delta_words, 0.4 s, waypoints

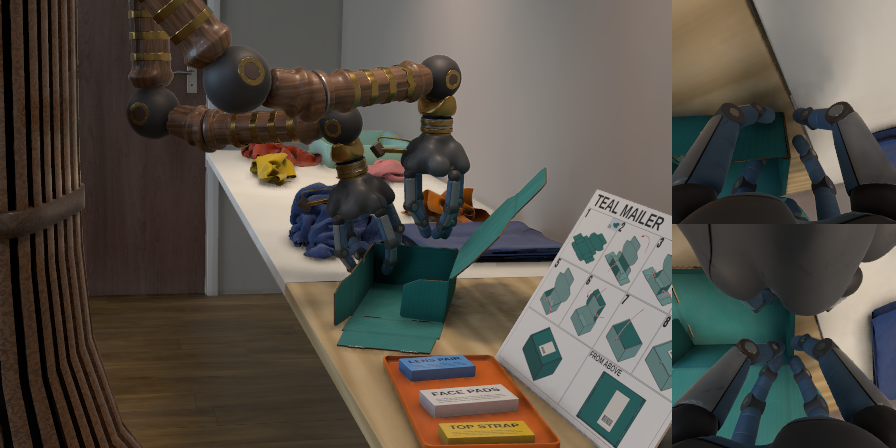R 194 401 1924, 1 100 3, 83 -3 55, 19, tips 0 -12 179, 23 4 184, -2 26 185, -13 0 179. L 92 483 1961, 27 96 5, -55 11 82, 43, tips 0 31 179, 31 0 179, 0 -32 179, -32 0 179. Base. Camera 1323, 1 20 98, 100 -3 0

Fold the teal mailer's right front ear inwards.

R left 3 up 8 near 3 tipaway 0 close 13t500501500i491495495m501487494r501500500 L left 1 down 1 open 1t500500500i500500500m500500500r500500500 B500500500
